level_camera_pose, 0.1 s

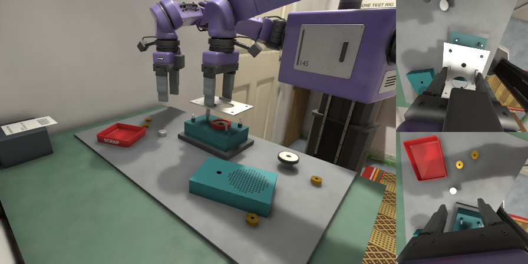R -85 187 679, 0 100 0, 29 0 96, 72. L 59 178 610, -1 100 0, 68 0 73, 67. Base. Camera 325, 1 42 91, 100 -2 0
R479547420500600500529500596072 L515545403499600500568500573067 B500500500

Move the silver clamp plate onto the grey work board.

R493547413499600500545500589072 L521544390499600500568500573056
